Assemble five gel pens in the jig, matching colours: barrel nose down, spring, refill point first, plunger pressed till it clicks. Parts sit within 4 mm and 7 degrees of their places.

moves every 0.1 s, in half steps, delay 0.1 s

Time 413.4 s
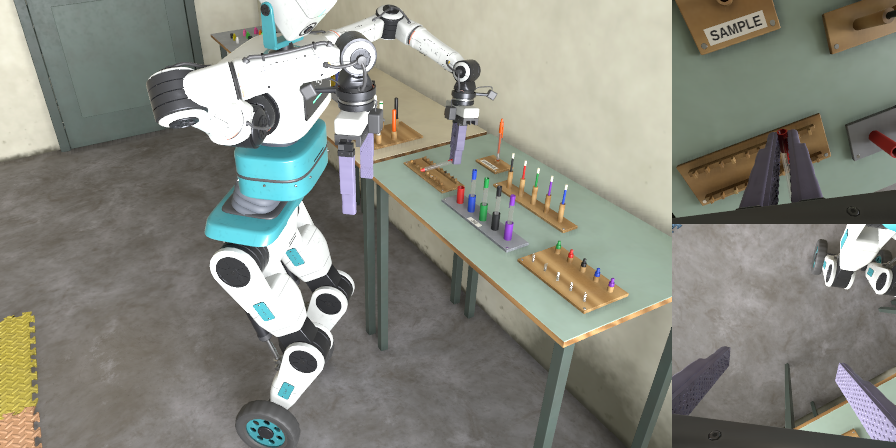C533 R503645501500600500527500596128e430588486 L579708656498597477516478404011e530621722

L508456464467548454500
L505458458467550454500
L503458456465550454500
L501460454465548454500
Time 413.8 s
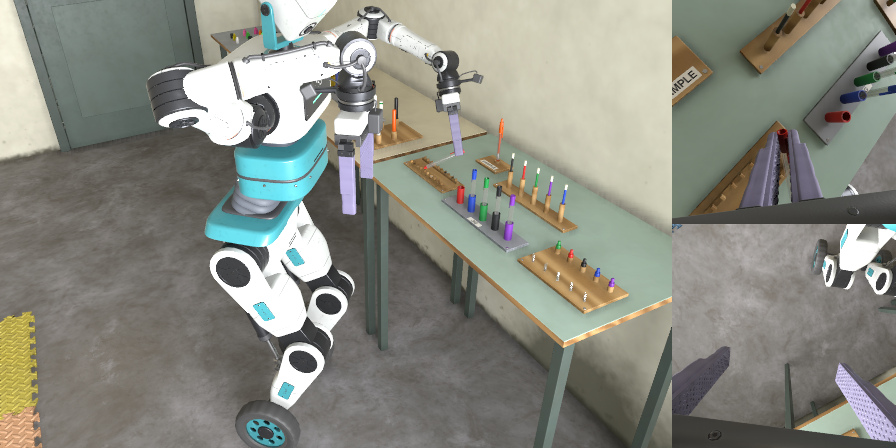C533 R503645501500600500527500596128e430588486 L580698647517586451469458415011e517626733

L499462450467548454500
L497464448467550452500
L495464448467550452500
Re498500500 L495466452467548454500e500524500
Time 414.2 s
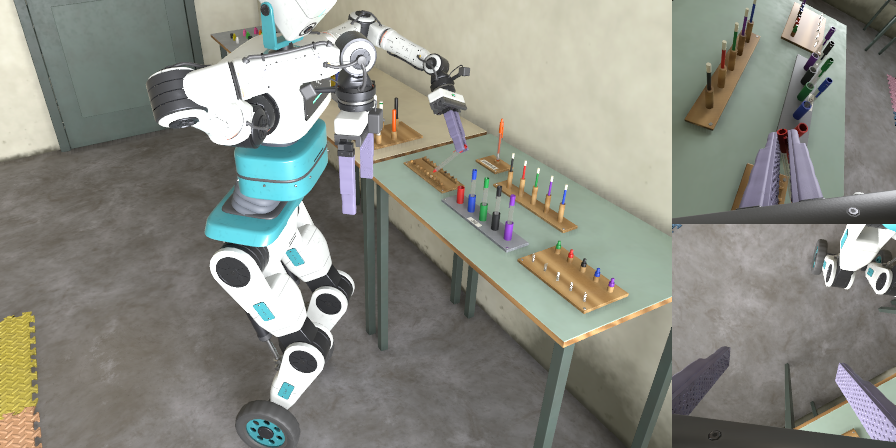C533 R503645501500600500527500596128e430588486 L580690636520563425427459445011e512629736

L493468452467548454500e510534492
L491470448467550452500e522540484
L489468448467550452500
L487470450467546454500
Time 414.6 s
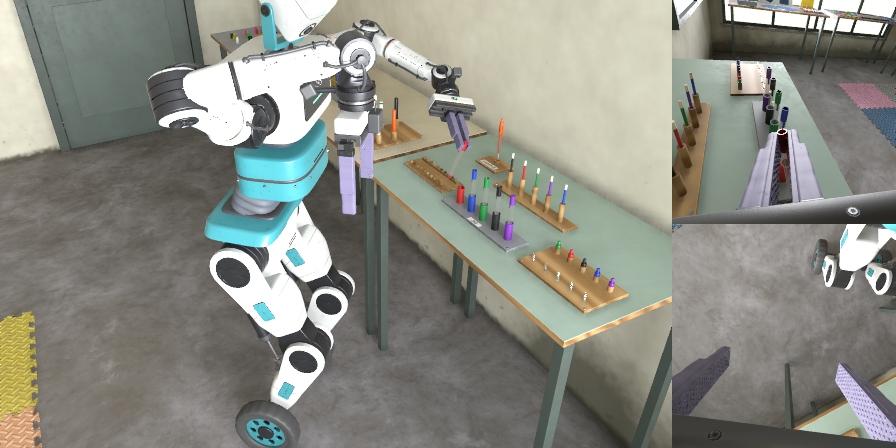C533 R503645501500600500527500596128e430588487 L578683624504535406402484490011e517637732

L489474454473538462500
L491480458484524476500
L494488470492512488500
L496494486498504494500
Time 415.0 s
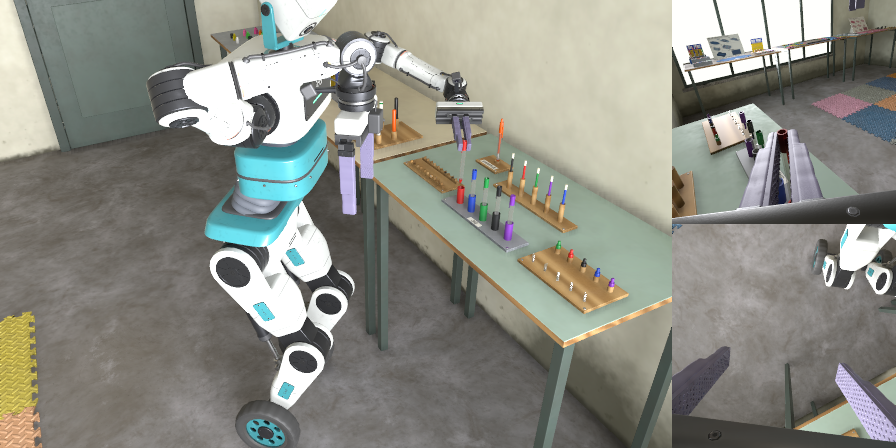C533 R503645501500600500527500596128e430588487 L577679616494524403400499506011e524643727

hold
L500500500500500500500
hold
hold
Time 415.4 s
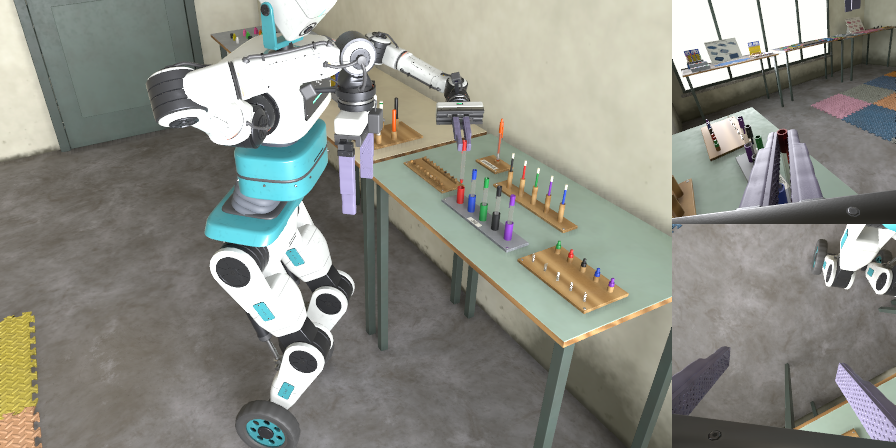C533 R503645501500600500527500596128e430588487 L576679616494524403400500507011e524643726

L500514500
L500528500502500500500
L500540502
L500546502
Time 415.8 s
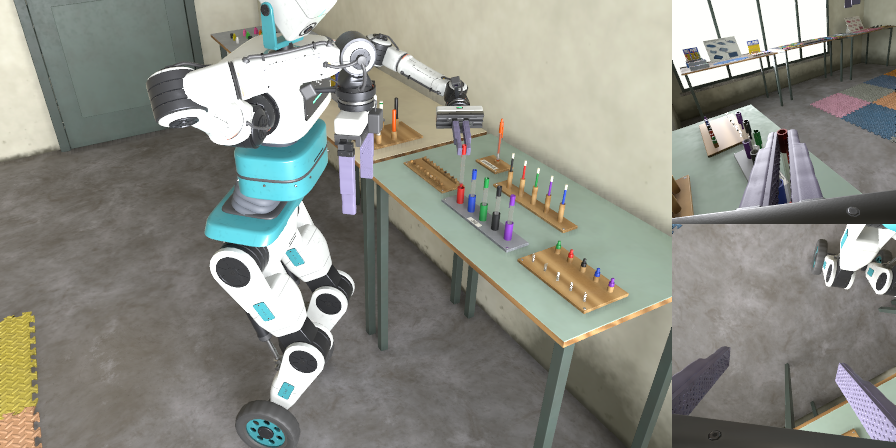C533 R503645501500600500527500596128e430588487 L576684616494525403400500507011e524645726

L500546500
L502542498
L500530498
L500518500
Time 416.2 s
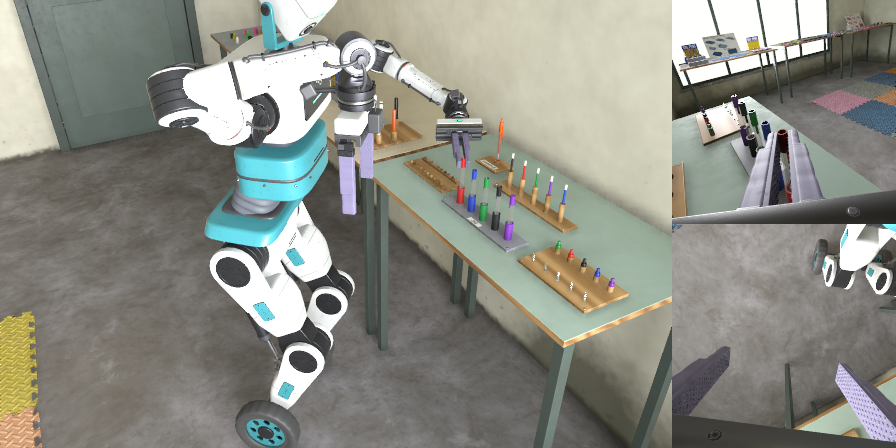C533 R503645501500600500527500596128e430588487 L576693616493525403400500507011e525649724

L500508500
L500502500
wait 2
L500500500500500500515
hold
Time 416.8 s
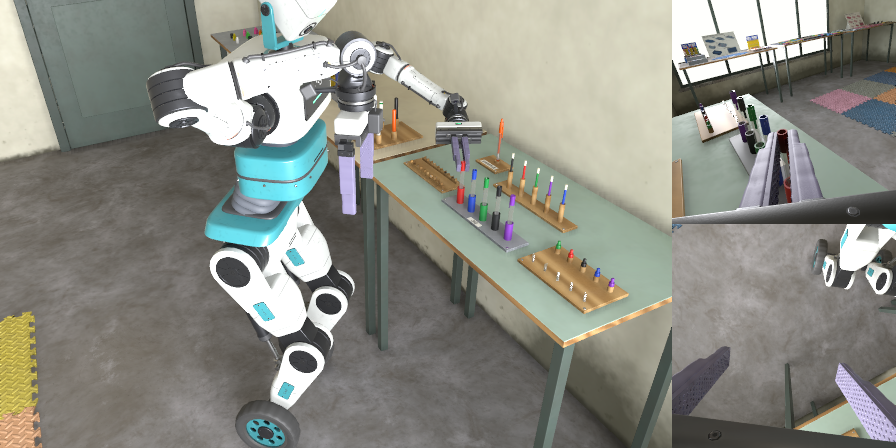C533 R503645501500600500527500596128e430588487 L576694616494525403400500507011e525649723

hold
hold
hold
hold
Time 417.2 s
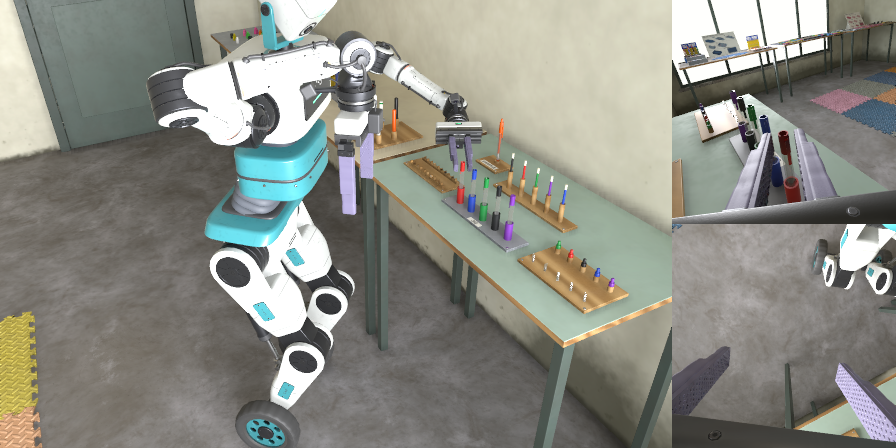C533 R503645501500600500527500596128e430588487 L576694616494525403400500507026e525649723

L500488510
L500470526
L499444548e478460530
L491418564
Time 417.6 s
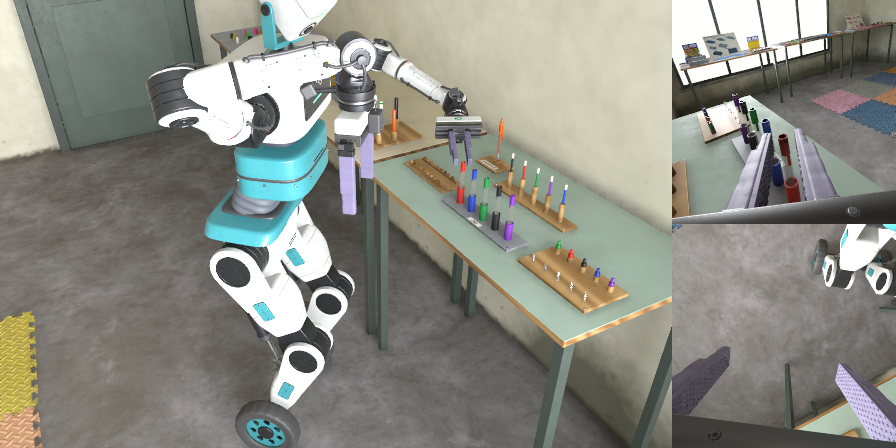C533 R503645501500600500527500596128e430588487 L576685624494525403400500506026e523645727

L485406572
L481406572
L483422560498502500500
L487444540
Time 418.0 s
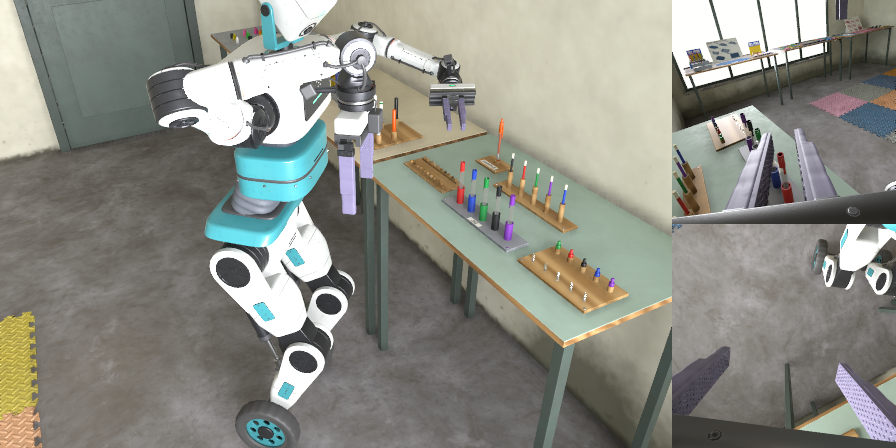C533 R503645501500600500527500596128e430588487 L573668637494525403400500506026e512635736

L492468522
L498486510
L500498502
hold
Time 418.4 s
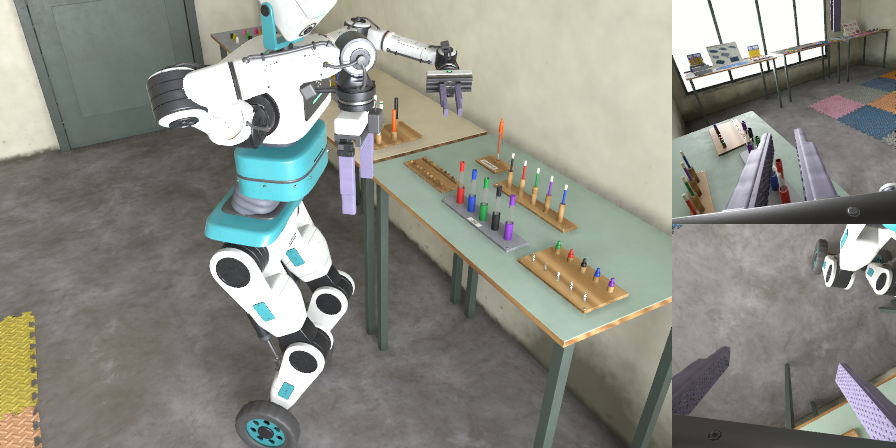C533 R503645501500600500527500596128e430588487 L572663640493524403400500507026e509634737

hold
hold
hold
B500500501
B502500507
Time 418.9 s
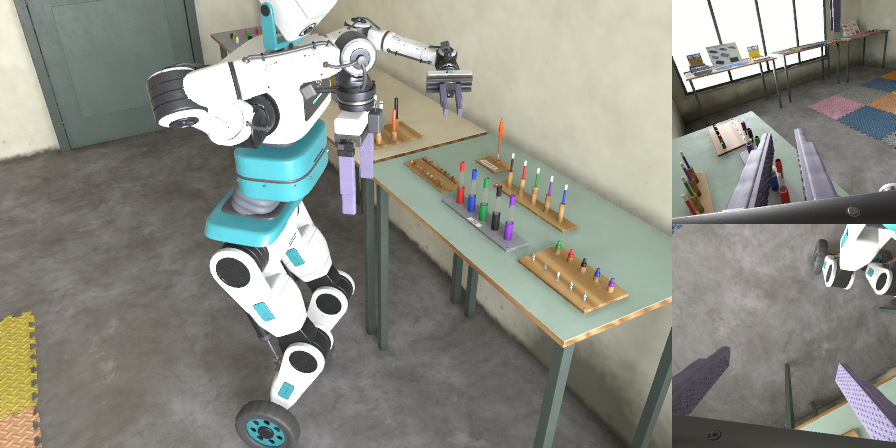C533 R503645501500600500527500596128e430588487 L572664640493524403400500507026e509634737

B505500518
B508500532
B512501544
R502500502 L500500502 B515501555
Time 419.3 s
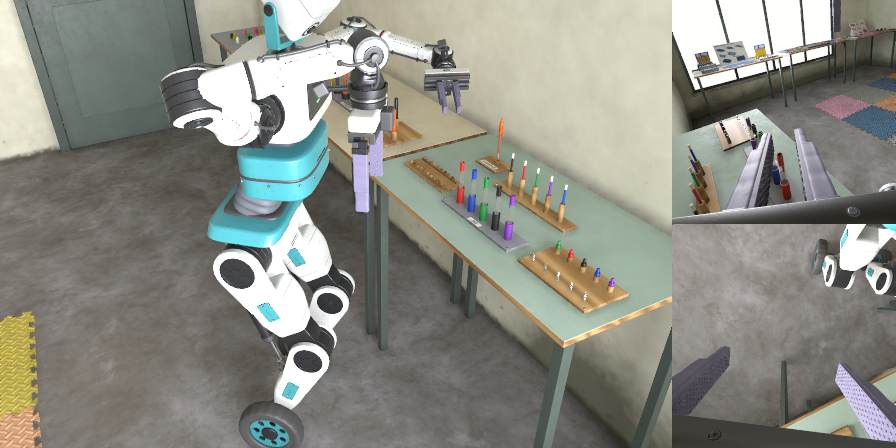C533 R513645504500600500520500598128e445588485 L572664648500524403400500500026e501634741

R504500502 L500500504 B517501563
B519501569
B520501573
B520501575
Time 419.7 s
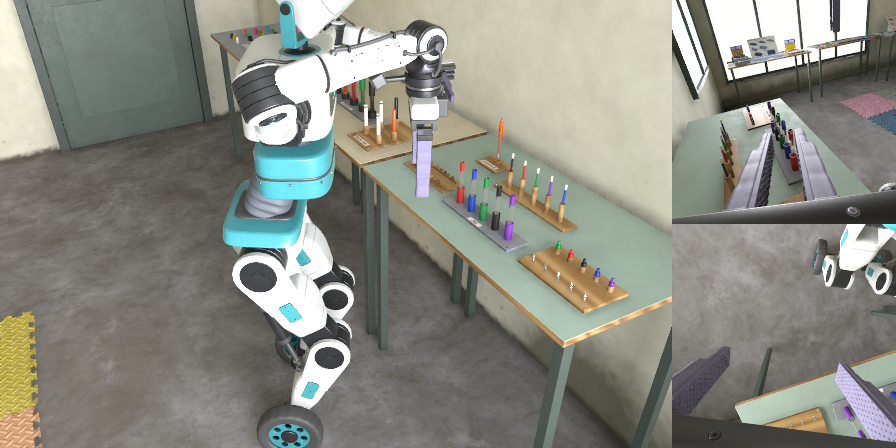C533 R545645521500600500498500600128e479588486 L569663674522524406403500477026e481634748

B520501573
B519501569
B517501563
B515501555
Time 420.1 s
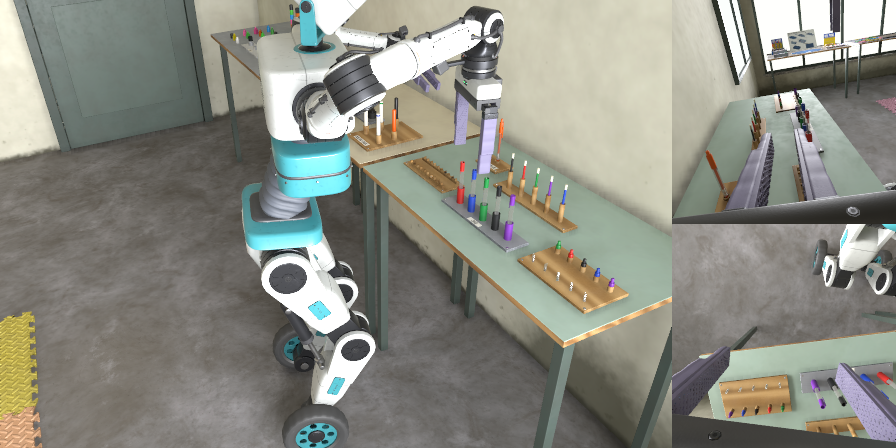C533 R571645542500600500477500597128e514588494 L562664697542524412410500457026e460634751

B512501545
L500500498 B509501533
R498500498 B505500520
L500500498
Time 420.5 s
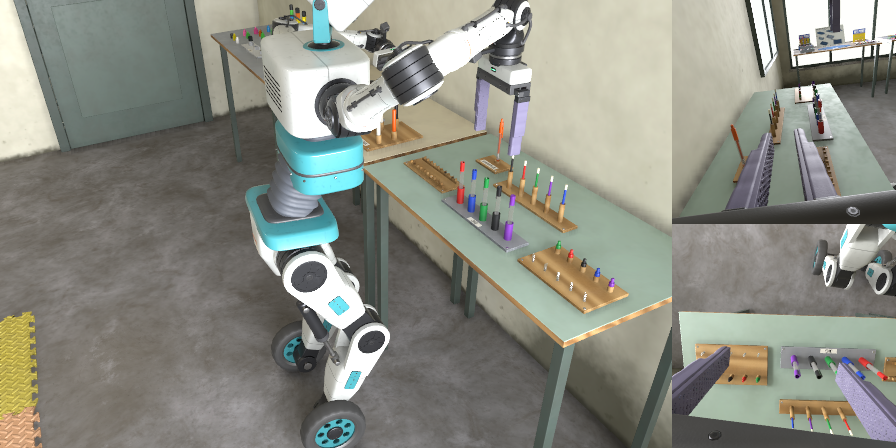C533 R581645555500600500467500594128e530588501 L557664708550524417415500448026e449634751

R498500496 L502500496
hold
hold
hold
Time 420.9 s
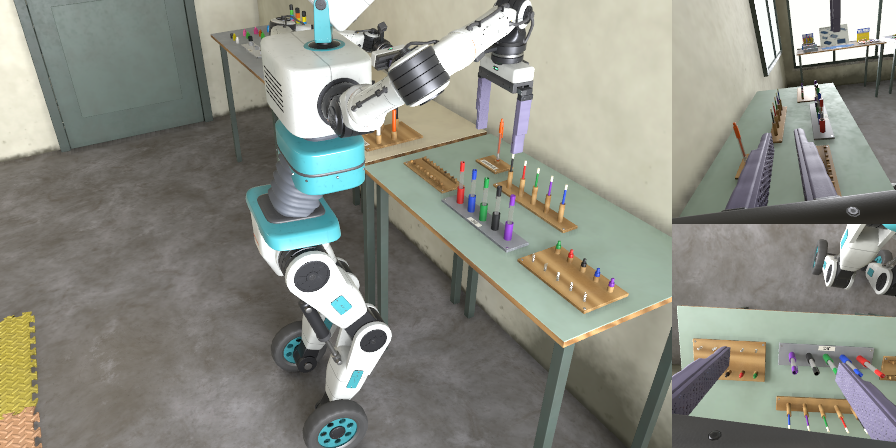C533 R581645555500600500466500594128e530588501 L557664707551524417415500448026e449634751

hold
hold
R502500498500502500500
R504500494502504500500
R506498486502508498500
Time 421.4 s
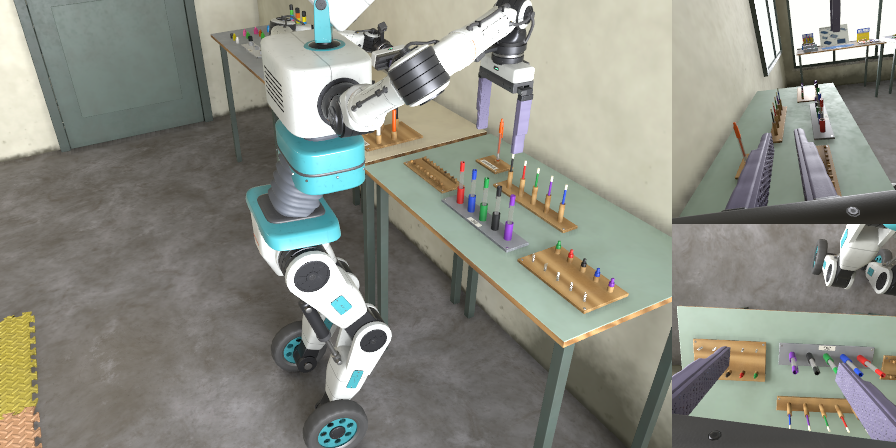C533 R582645554500600501468499595128e530589500 L557664708551524417415500448026e449634751

R510496480504512498500e488508490
R514496474506514498500e486508488
R518498468506518496500e484514484
R517500462506522496500e484520482
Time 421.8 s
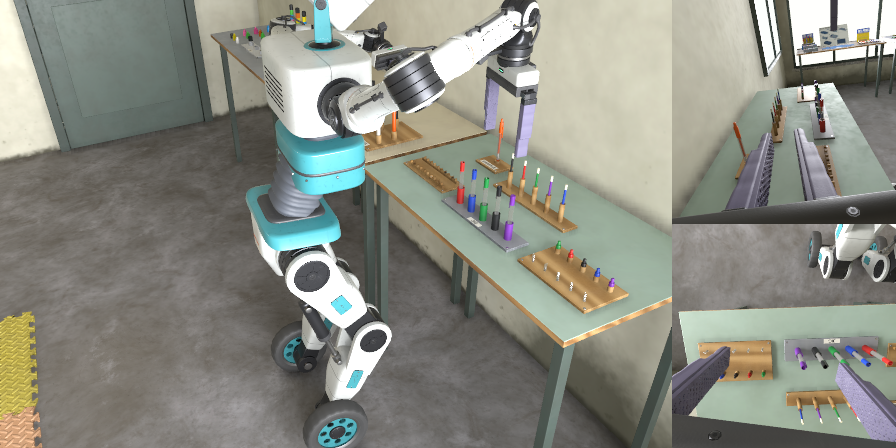C533 R585644548502600505478496598128e527591497 L557664708551524417415500448026e449634751

R519502458508526498500e484524482
R519504452510528498500e482528480
R521508448510528498500e482532478
R521514448512530500500e484536478
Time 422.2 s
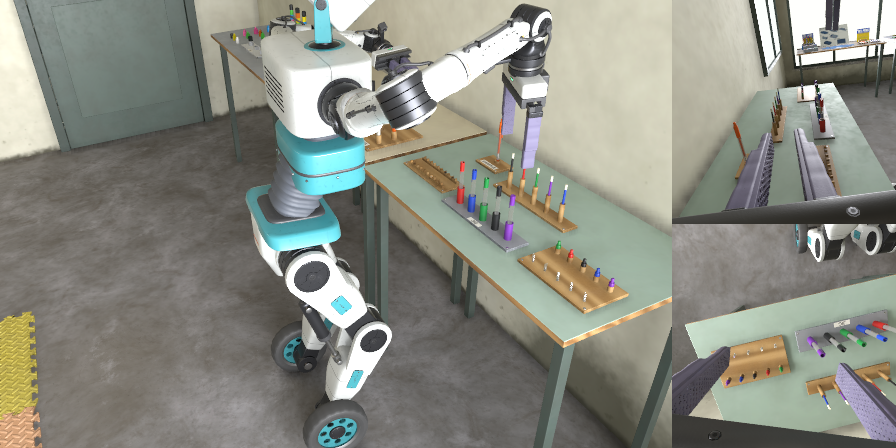C533 R589645538506599512499488599128e523598493 L557664708551524417415500448026e449634751

R521520448512532502500e488538480
R519526448514532502500e490542482
R519530450514532504500e492548482
R521536454512530506500e502548486
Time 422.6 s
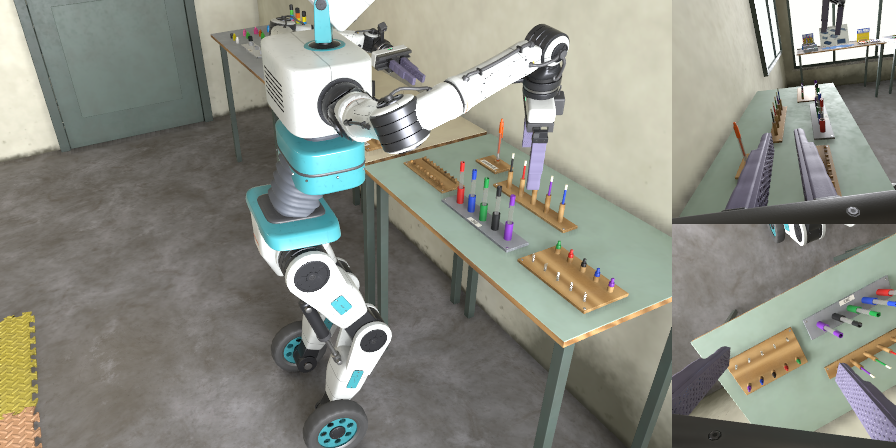C533 R593650527508597521523477595128e521608488 L556664708551524417415500448026e449634751

R523544460512528508500e508548490
R524548466512528508500e510550492
R524550472510526510500e516548496
R524550480508524510500e524542500
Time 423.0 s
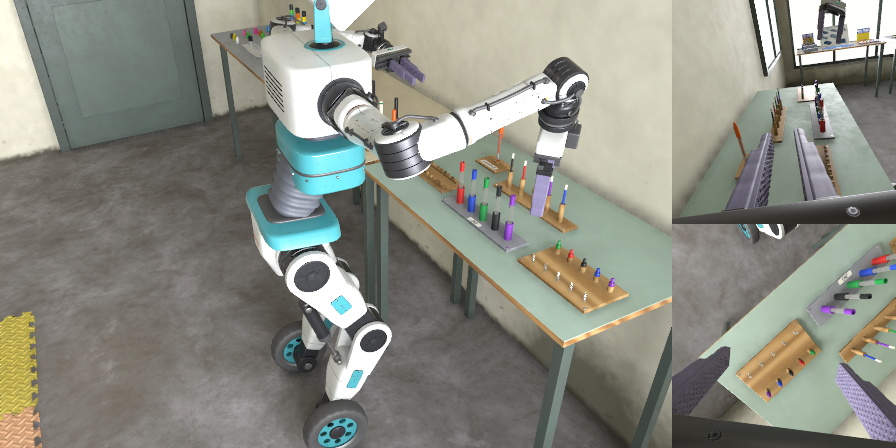C533 R599660519507595529544471585128e523618487 L557664708551524417415500448026e449634751

R526552488506522512500e530540504
R528550494502520512500e532536506
R530546498500518512500e536530510
R530540500498516510500
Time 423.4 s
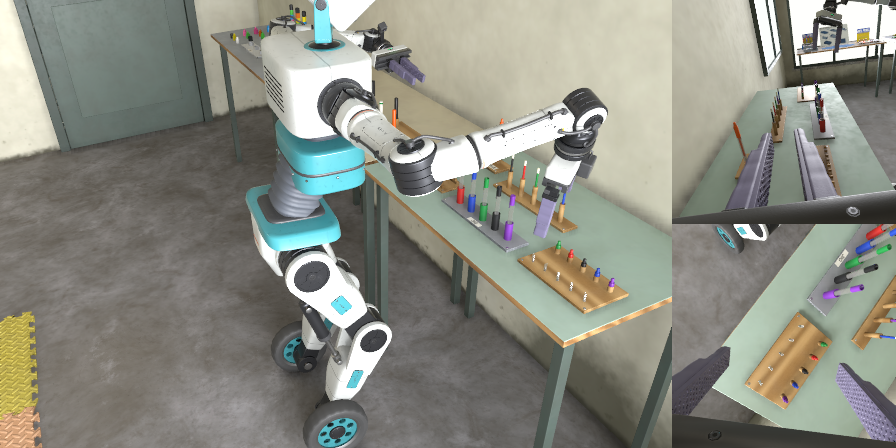C533 R605671517503595532559473576128e531626488 L557664708551524417415500448026e449634751

R532534502496514510500
R532528502494514508500
R532520500492514508500
R532512496488512506500
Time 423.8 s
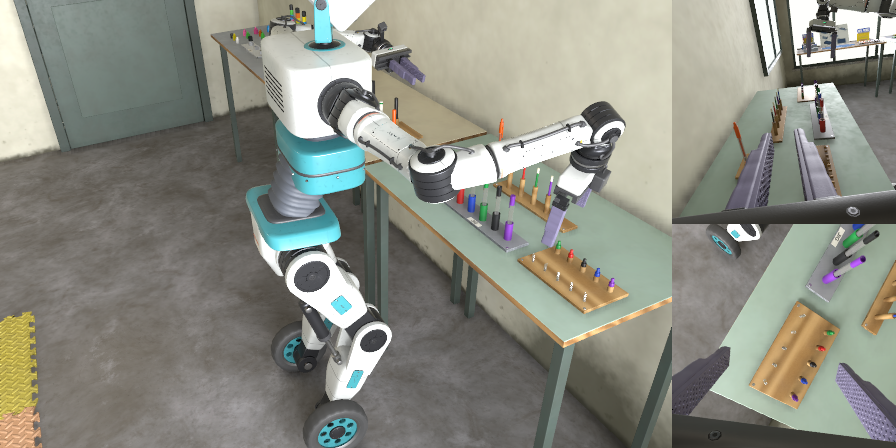C533 R612678517499596528569480570128e540632493 L557664708551524417415500448026e449634751

R530506494486512504500
R528500492486512504500
R528494488486512504500
R526490484484512502500e524474514
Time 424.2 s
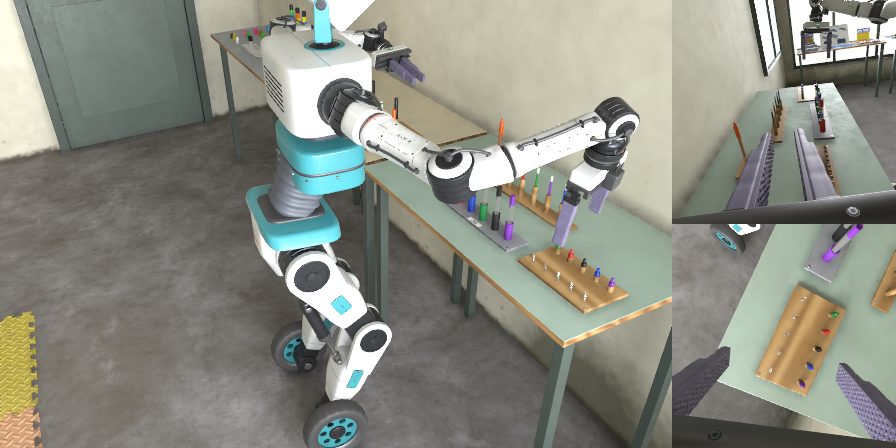C533 R618678516497598518576490565128e549635499 L557664708551524417415500448026e449634751

R524486482484510500500
R520480480486510498500
R518482482486510498500
R516480480488510498500
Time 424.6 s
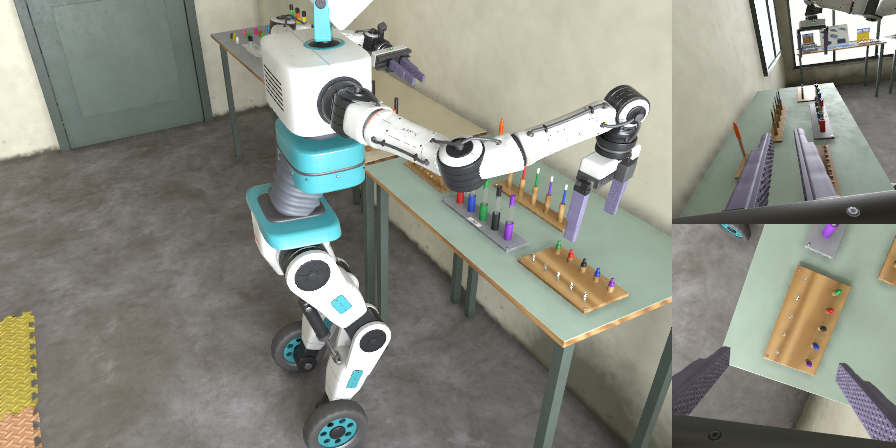C533 R623674511499600506581497559128e553631501 L557664708551524417415500448026e450633751

R512482482490508498500
R510484486492506498500
R506488488494504498500e480404492 Le500500502
R504492492496502500500
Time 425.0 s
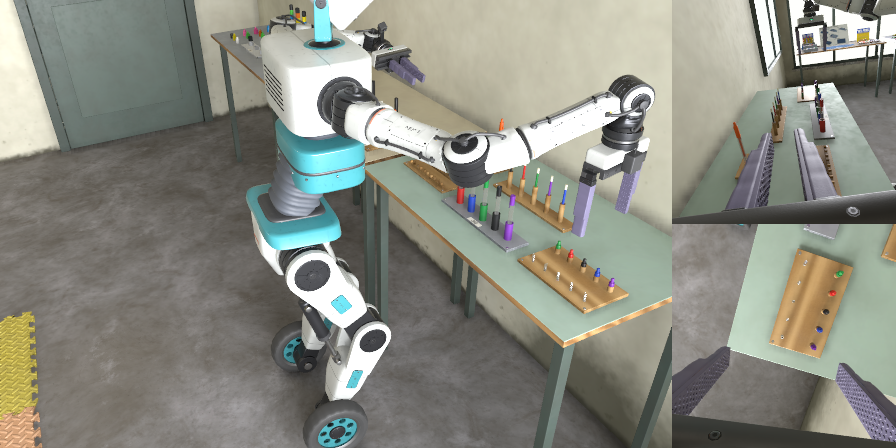C533 R626671509500600501582500557128e555628503 L557664707551524417415500448026e450633751

R498494486498506500500
hold
R494502482500506500500
hold
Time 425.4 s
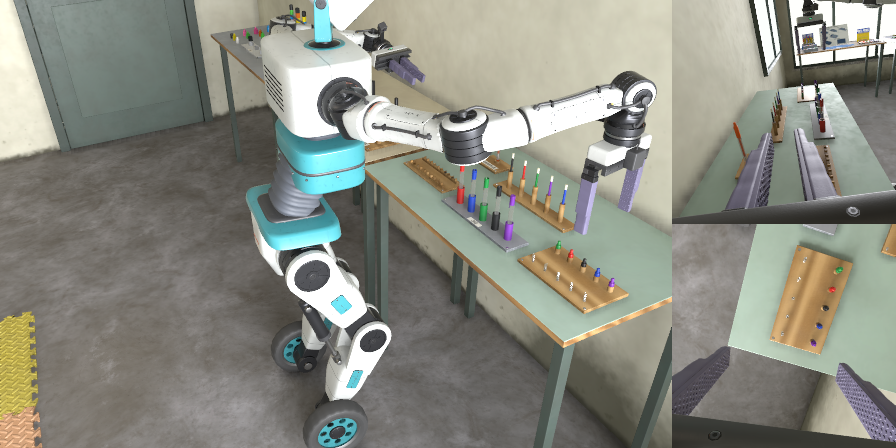C533 R625670507500600500584500554128e552618502 L556664707551524417415500448026e450633751

hold
hold
R498514500500500500460
R498532500500502500460
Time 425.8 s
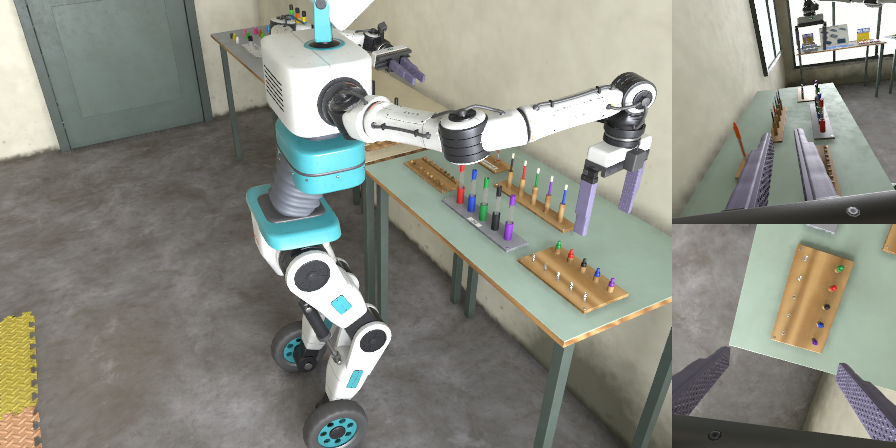C533 R625671508500600500584500554128e552618502 L557664708551524417415500448026e450633751

R500554500500506500460
R500572498500508500500
R498584500500508500500
R498588500500506500460
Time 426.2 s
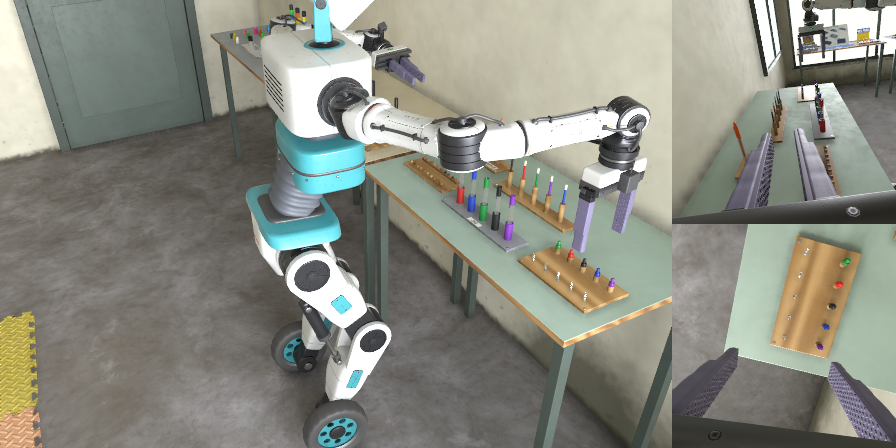C533 R625686507500600500587500550088e551623500 L557664708551524417415500448026e450633751

R500590500500504500460
R500590500500502498460
R500584500500500498471e504512504
R500574500
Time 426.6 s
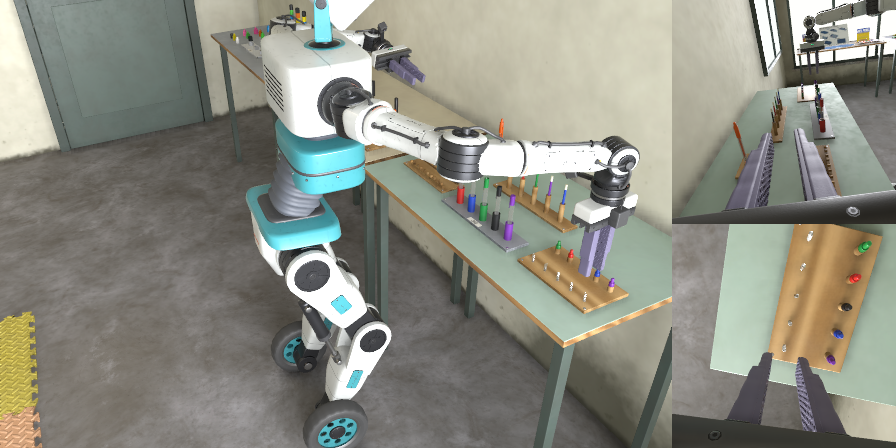C533 R625706507500600500587501549020e551627500 L557664708551524417415500448026e450633751

R502558500
R500550500
R500536500
R500524500
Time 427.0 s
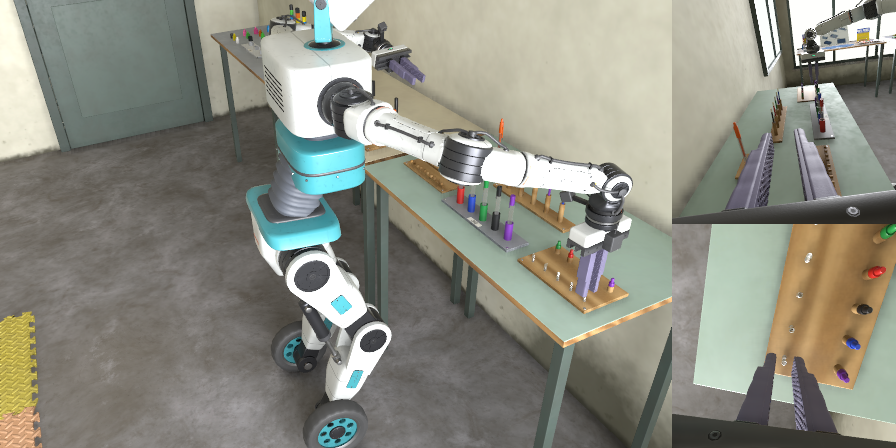C533 R625718507500600500587500549020e553629502 L557664708551524417415500448026e449633751

R500512500
hold
hold
R500498500500500500487
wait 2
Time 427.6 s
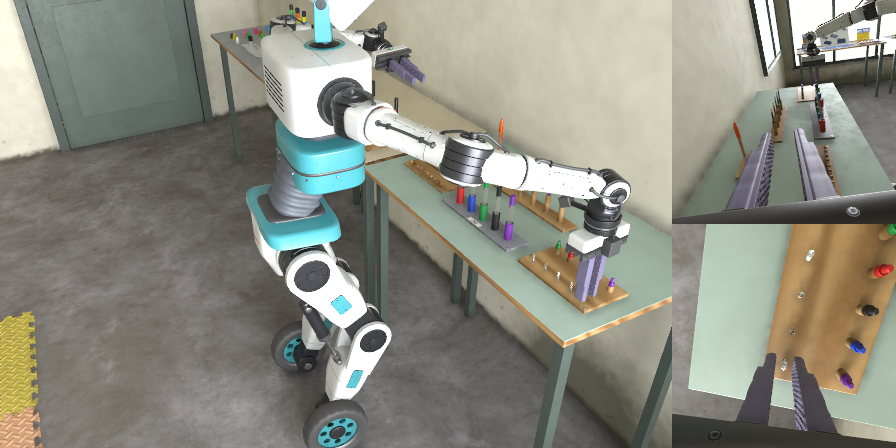C533 R625718508500600500587500549020e553630502 L557664708551524417415500448026e449633751

hold
hold
hold
R500496500
R500476500500500500497
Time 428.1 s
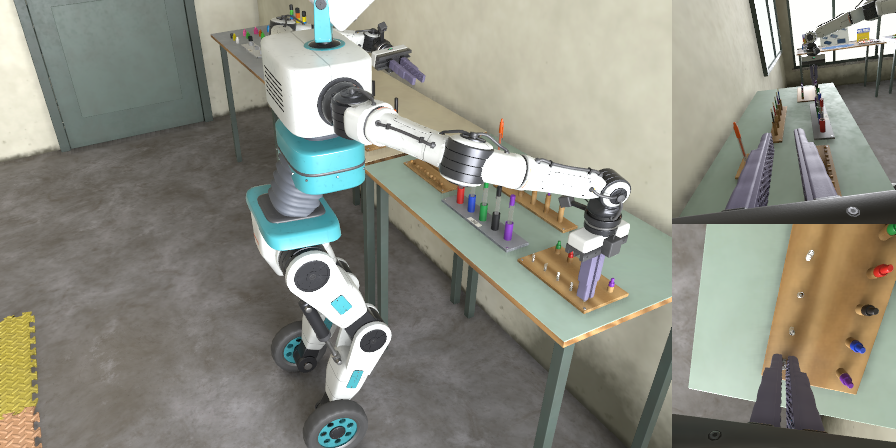C533 R625718508500600500587500549006e553629502 L557664708551524417415500448026e449633751

R498450502
R494418512
R490396524500500500507
R481394546
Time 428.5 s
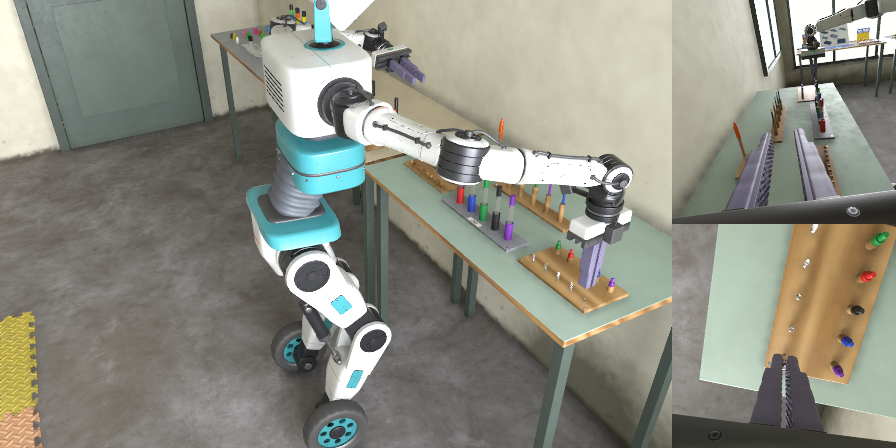C533 R624701510501600500587499549005e549626499 L557664708551524417415500448026e450633751

R471404568
R463422587e494478498
R459440599
R455456609
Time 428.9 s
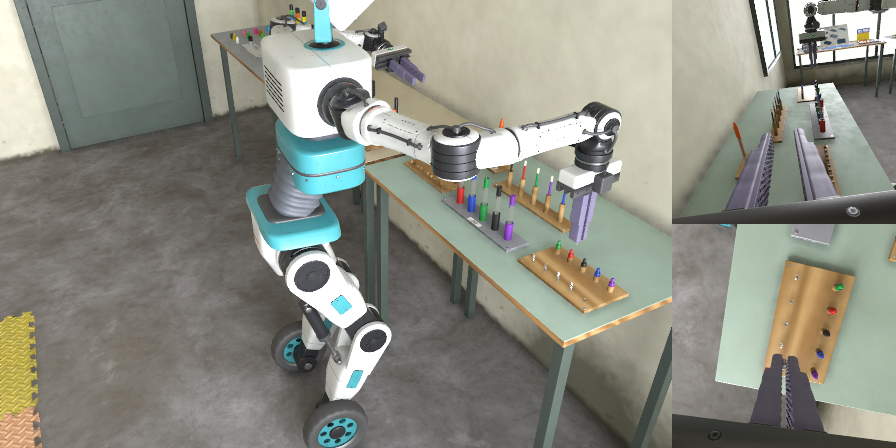C533 R618685525501600499587499548006e547622498 L557664708551524417415500448026e450634751

R454470615
R452480615
R452486615
R454494611e530476530
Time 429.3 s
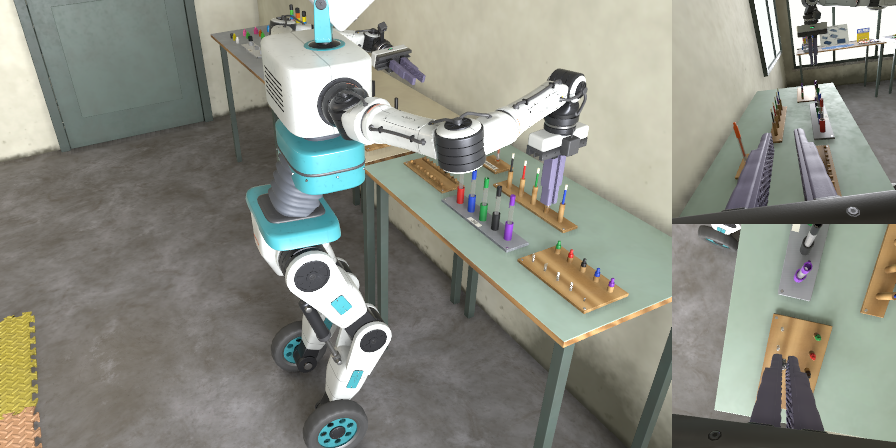C533 R607678549501600499587500548006e552620501 L557664708551524417415500448026e449634751

R457498603
R469498578
R479502552
R490506526
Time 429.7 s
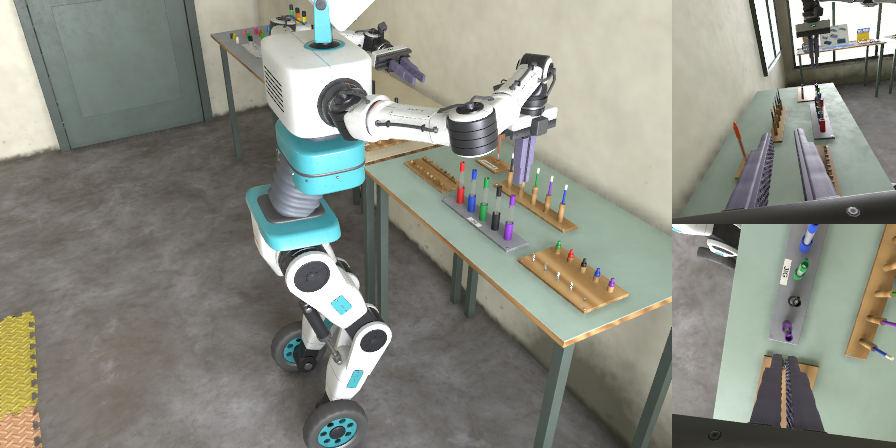C533 R599678570500600499587500549006e557616507 L557664708551524417415500448026e449634751

R496508508
hold
hold
hold
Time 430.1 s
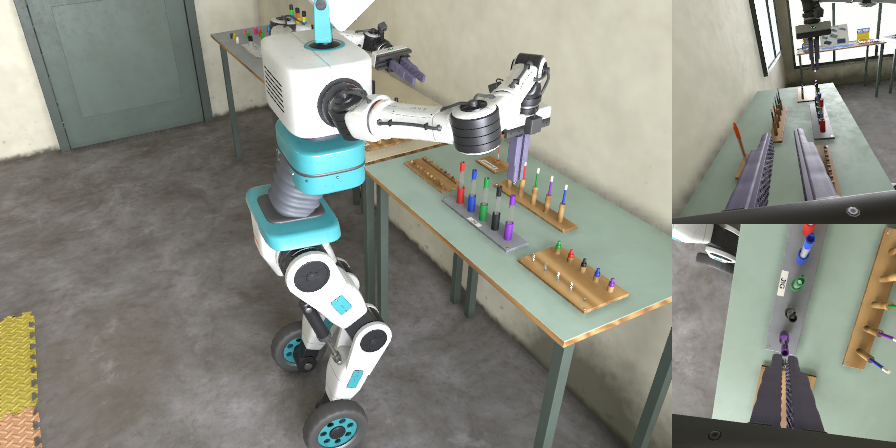C533 R598679571500600500587500549006e558616508 L557664708551524417415500448026e449634751

R502516500
R502530502
R502532502
R500528500
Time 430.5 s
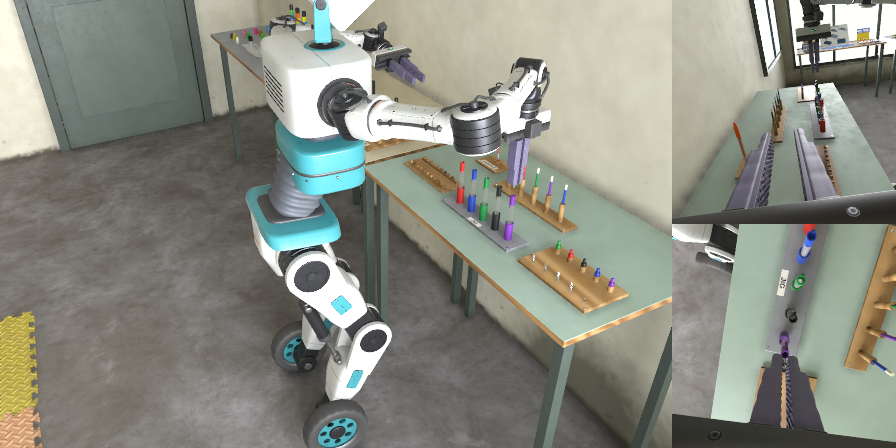C533 R598683571500600500587500549006e558618508 L557664708551524417415500448026e449634751

R500524500
R500520500
R500516500
R500514500
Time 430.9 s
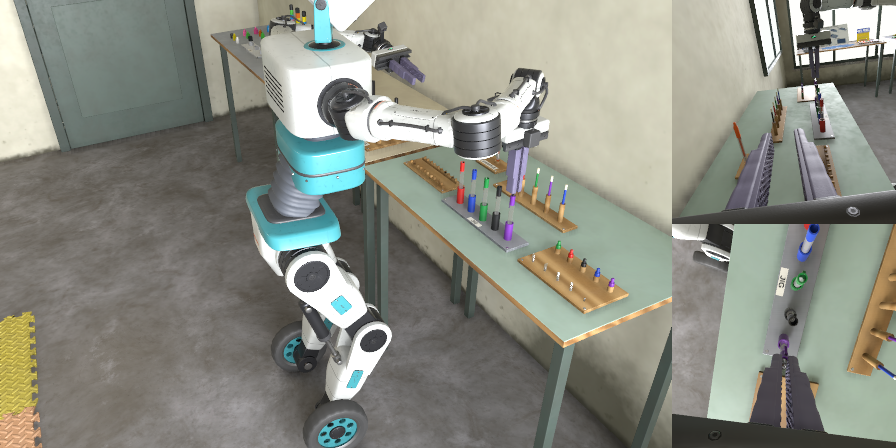C533 R598688571500600500587500549006e558619508 L557664708551524417415500448026e449634751

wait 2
R500500500
hold
R500500500500500500514
hold
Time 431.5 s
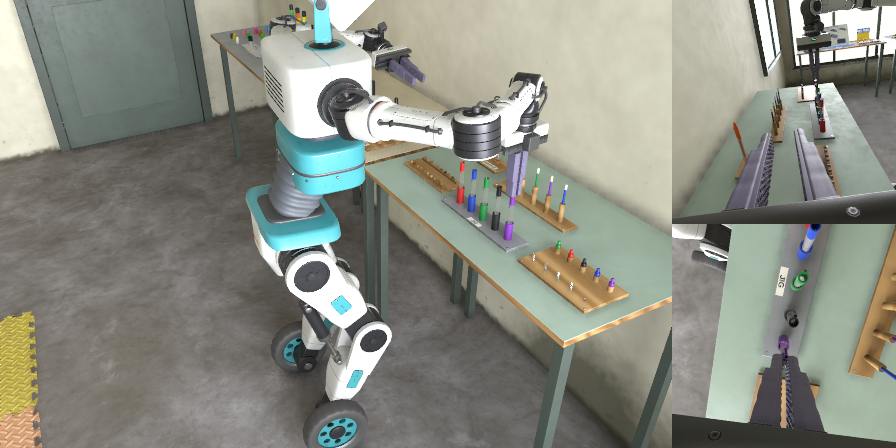C533 R598689571500600500587500549006e558619507 L557664708551524417415500448026e449634751

hold
hold
R500498498
R502490494
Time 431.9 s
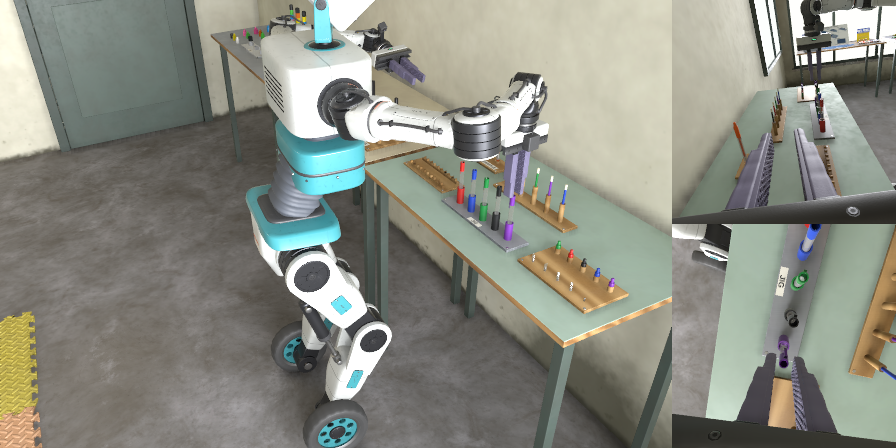C533 R598689571500600500587500549020e558619507 L557664708551524417415500448026e449634751

R508480484
R519484456
R531494426
R539502403
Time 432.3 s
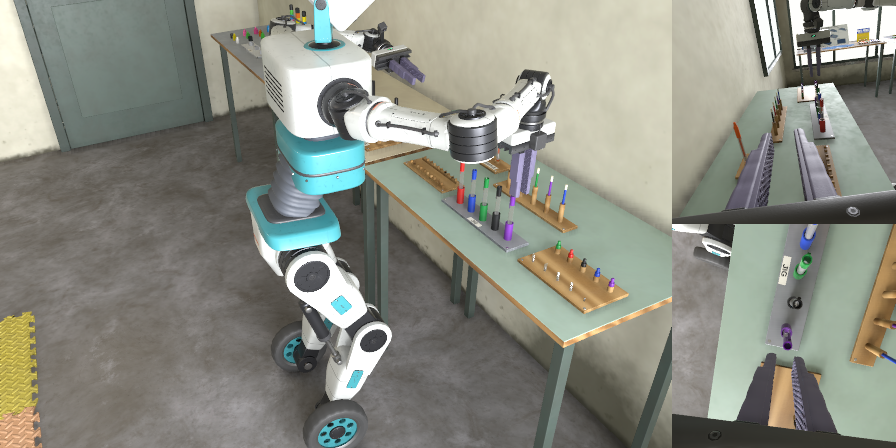C533 R602686561500600500587500549020e554621504 L557664708551524417415500448026e449634751

R543508393e468508472
R545518391
R545526393
R541540395
